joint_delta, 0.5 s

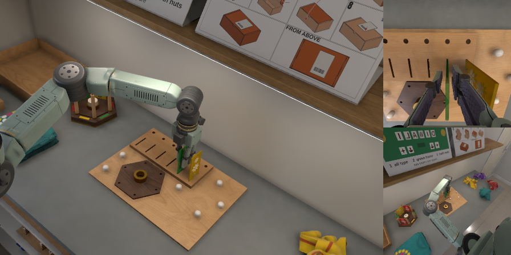R joints -16 104 92 83 75 89 -66, 743 -258 76, 0 0 -100, -2 -100 0, 20. Torso joints 610. Base. Camera -28 -775 1025, 63 41 -66, 61 -79 9

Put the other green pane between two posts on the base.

R500500500500500500500480 B500500500
